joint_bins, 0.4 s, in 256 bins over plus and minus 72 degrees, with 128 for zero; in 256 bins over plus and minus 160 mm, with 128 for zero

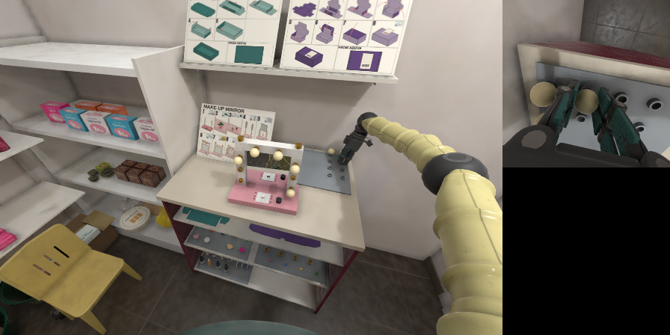R joints 90 33 71 37 115 75 111, 1015 -451 43, 6 17 -98, -93 36 0, 32. Torso joints 676. Base. Camera 136 4 676, 78 4 -63, 5 -100 0

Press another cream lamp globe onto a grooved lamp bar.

135 134 125 144 124 126 134 0 128 128 128 128
